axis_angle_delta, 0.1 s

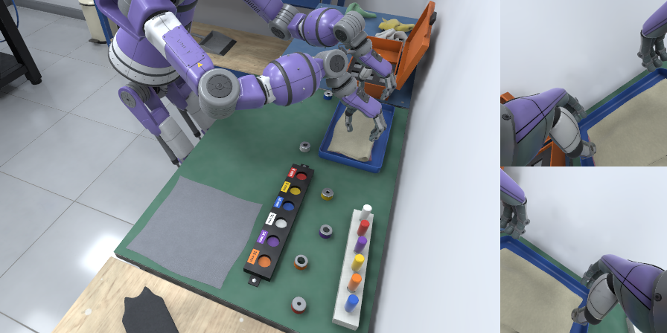R 647 -86 94, 8 0 -100, 100 1 8, 48, tips 15 16 124, 21 78 126, 4 78 125, -13 79 122. L 646 104 93, 8 0 -100, -100 -1 -8, 48, tips 15 -15 124, 21 -78 126, 4 -79 125, -13 -79 122. Base. Camera 656 -889 731, -27 63 -73, 92 40 0

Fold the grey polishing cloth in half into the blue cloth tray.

right position: -1.1 0.0 0.8; gripper: 5.1; thumb: 0.1 -0.2 0.0; index: 0.0 0.1 0.0; middle: 0.0 0.1 0.0; ring: 0.0 0.1 0.0
left position: -1.1 0.1 0.8; rotation: 0.40 -0.92 0.00 0.5; gripper: 5.2; thumb: 0.0 0.2 0.0; index: 0.0 -0.1 0.0; middle: 0.0 -0.1 0.0; ring: 0.0 -0.1 0.0
base: 0.0 0.0 0.0
